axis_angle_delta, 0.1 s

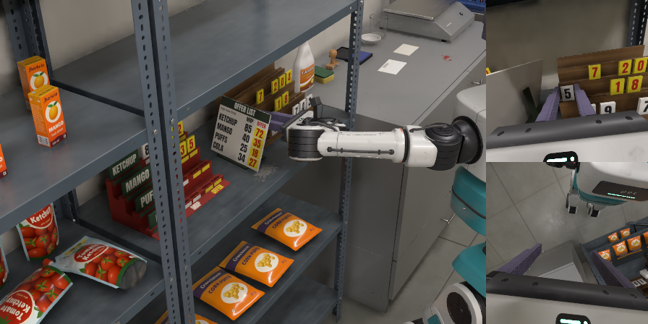R 334 -166 346, 0 0 -100, 0 100 0, 128. L 602 471 85, 83 55 -9, 55 -83 0, 36. Base. Camera -1036 1142 1040, 79 -30 -53, -37 -93 -3

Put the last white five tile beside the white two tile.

right position: 0.0 0.0 0.0
left position: 0.0 0.0 0.0; gripper: 2.0
base: 0.0 0.0 0.0
